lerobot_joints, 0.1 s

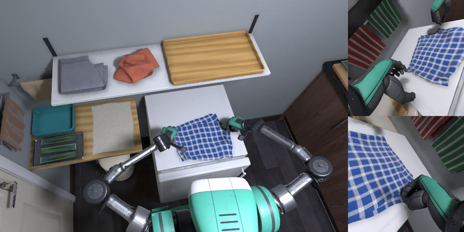R joints -41 110 37 109 99 -36 -3, 515 -282 72, 0 -1 -100, 84 55 -1, 0, tips 15 45 121, 20 55 125, 4 53 124, -13 58 122, -27 60 110. L joints 114 54 -98 121 77 -59 40, 479 84 157, 1 0 -100, -84 54 -1, 65, tips 15 -7 124, 21 -86 125, 4 -87 125, -12 -87 122, -28 -89 109. Torso joints 231. Base. Camera 3 213 1360, 45 -13 -88, -19 -98 4
{"right_j1.pos": -41.0, "right_j2.pos": 109.7, "right_j3.pos": 36.9, "right_j4.pos": 109.2, "right_j5.pos": 99.3, "right_j6.pos": -36.4, "right_j7.pos": -2.5, "right_grip.pos": 0, "right_thumb_x.pos": 15.1, "right_thumb_y.pos": 45.0, "right_thumb_z.pos": 121.4, "right_index_x.pos": 20.3, "right_index_y.pos": 54.6, "right_index_z.pos": 124.6, "right_middle_x.pos": 3.8, "right_middle_y.pos": 53.4, "right_middle_z.pos": 123.6, "right_ring_x.pos": -12.7, "right_ring_y.pos": 58.4, "right_ring_z.pos": 122.0, "right_little_x.pos": -27.4, "right_little_y.pos": 60.0, "right_little_z.pos": 109.6, "left_j1.pos": 113.5, "left_j2.pos": 54.4, "left_j3.pos": -98.0, "left_j4.pos": 121.1, "left_j5.pos": 77.2, "left_j6.pos": -58.9, "left_j7.pos": 39.5, "left_grip.pos": 68, "left_thumb_x.pos": 15.2, "left_thumb_y.pos": -6.6, "left_thumb_z.pos": 124.2, "left_index_x.pos": 21.0, "left_index_y.pos": -86.3, "left_index_z.pos": 125.5, "left_middle_x.pos": 4.3, "left_middle_y.pos": -86.6, "left_middle_z.pos": 125.2, "left_ring_x.pos": -12.4, "left_ring_y.pos": -86.9, "left_ring_z.pos": 122.0, "left_little_x.pos": -27.5, "left_little_y.pos": -89.0, "left_little_z.pos": 109.2, "t1.pos": 230.9, "forward.pos": 0.0, "left.pos": 0.0, "turn_left.pos": 0.0}

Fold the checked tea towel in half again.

{"right_j1.pos": -44.7, "right_j2.pos": 112.2, "right_j3.pos": 37.0, "right_j4.pos": 106.2, "right_j5.pos": 100.7, "right_j6.pos": -32.8, "right_j7.pos": -4.2, "right_grip.pos": 6, "right_thumb_x.pos": 15.2, "right_thumb_y.pos": 36.2, "right_thumb_z.pos": 124.1, "right_index_x.pos": 21.4, "right_index_y.pos": 57.6, "right_index_z.pos": 125.5, "right_middle_x.pos": 3.8, "right_middle_y.pos": 57.0, "right_middle_z.pos": 124.8, "right_ring_x.pos": -12.7, "right_ring_y.pos": 58.4, "right_ring_z.pos": 122.0, "right_little_x.pos": -27.4, "right_little_y.pos": 59.9, "right_little_z.pos": 109.6, "left_j1.pos": 113.5, "left_j2.pos": 54.4, "left_j3.pos": -98.0, "left_j4.pos": 121.1, "left_j5.pos": 77.2, "left_j6.pos": -58.9, "left_j7.pos": 39.5, "left_grip.pos": 68, "left_thumb_x.pos": 15.3, "left_thumb_y.pos": -6.4, "left_thumb_z.pos": 124.2, "left_index_x.pos": 21.0, "left_index_y.pos": -86.5, "left_index_z.pos": 125.5, "left_middle_x.pos": 4.3, "left_middle_y.pos": -86.8, "left_middle_z.pos": 125.2, "left_ring_x.pos": -12.4, "left_ring_y.pos": -87.1, "left_ring_z.pos": 122.0, "left_little_x.pos": -27.4, "left_little_y.pos": -89.1, "left_little_z.pos": 109.7, "t1.pos": 230.9, "forward.pos": 0.0, "left.pos": 0.0, "turn_left.pos": 0.0}
